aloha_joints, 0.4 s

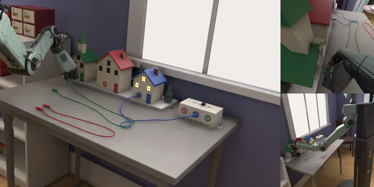R joints -48 43 65 -25 -103 134, 620 459 819, 34 40 -85, 14 -91 -38, 0, tips 22 42 129, 25 66 131, 8 54 76, -14 52 68. Torso joints 536. Base. Camera -141 -1081 1347, 59 73 -33, 79 -60 9
[-0.843, 0.755, 1.142, -0.441, -1.801, 2.345, 0.00, 0.022, 0.042, 0.129, 0.025, 0.066, 0.131, 0.008, 0.054, 0.076, -0.014, 0.052, 0.068, 0.536, 0.000, 0.000, 0.000]

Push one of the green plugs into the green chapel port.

[-0.840, 0.773, 1.106, -0.439, -1.782, 2.350, 0.00, 0.023, 0.047, 0.127, 0.026, 0.061, 0.129, 0.008, 0.054, 0.076, -0.014, 0.052, 0.068, 0.536, 0.000, 0.000, 0.000]
